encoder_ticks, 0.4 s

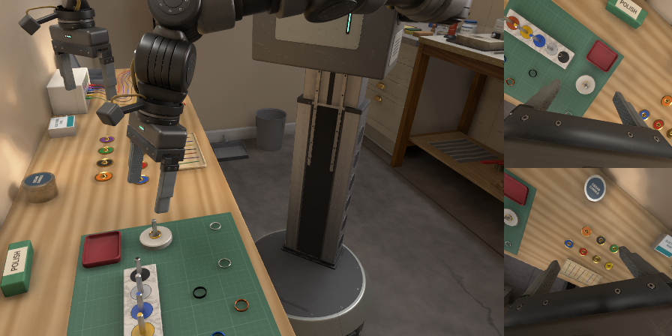R joints -51 147 41 101 -60 27 151, 538 -333 1057, 0 0 -100, 0 -100 0, 110. L joints 98 -19 -120 41 -61 19 134, 662 -81 963, 24 -10 -96, -40 -92 0, 98. Torso joints 752. Camera 1035 307 1302, -77 -40 -50, -47 88 2
1467,3717,2517,3192,1367,2353,3761,110,3166,1827,688,2514,1351,2265,3572,98,752

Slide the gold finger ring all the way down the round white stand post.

1469,3718,2517,3191,1366,2355,3761,110,3184,1827,694,2517,1340,2278,3571,110,750
